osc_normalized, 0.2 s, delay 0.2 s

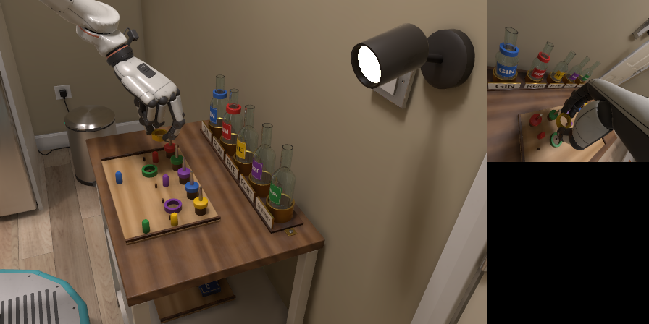R 579 9 125, -1 -1 -100, 71 -71 0, 34, tips 21 39 177, 33 94 178, 9 94 178, -14 59 81, -31 59 73. Base. Camera 364 -945 690, 36 75 -56, 91 -40 5

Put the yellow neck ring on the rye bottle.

[0.227, -0.086, 0.138, 0.000, 0.000, 0.000, 0.72, 0.000, 0.000, 0.000, 0.000, 0.000, 0.000, 0.000, 0.000, 0.000, 0.000, 0.000, 0.000, 0.000, 0.000, 0.000, 0.000, 0.000, 0.000]
